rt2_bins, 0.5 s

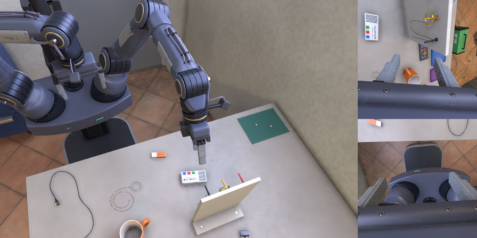R 304 49 394, 0 0 -100, 0 -100 0, 110. L 626 301 342, 48 -3 -88, 85 -22 47, 60. Base. Camera 886 72 1026, -48 27 -83, 42 91 6

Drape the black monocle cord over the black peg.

0 128 128 128 128 128 128 0 122 129 131 128 128 128 117 128 128 128
